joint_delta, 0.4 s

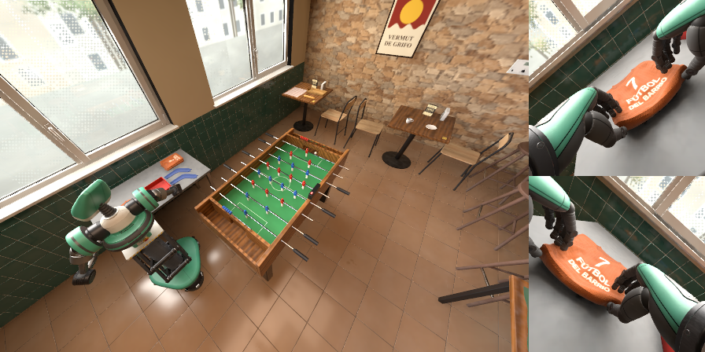R joints 30 49 -66 133 -10 -68 71, 410 -63 46, 31 10 -95, 93 18 32, 27, tips 15 26 124, 21 67 125, 4 68 125, -14 72 123, -29 71 111. L joints -4 37 -32 137 -8 -59 44, 401 95 46, 30 -12 -95, -93 18 -31, 28, tips 16 -25 124, 22 -69 126, 4 -68 126, -13 -70 122, -29 -71 110. Torso joints 246. Base. Camera -1169 -233 1436, 46 -48 -74, -77 -64 -6

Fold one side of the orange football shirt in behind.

R497501499505497497501514t500493501i499508499m500507500r501503499l501505499 L497501500504498498501513t500506500i499493500m500493499r501495499l502494499 B500500500
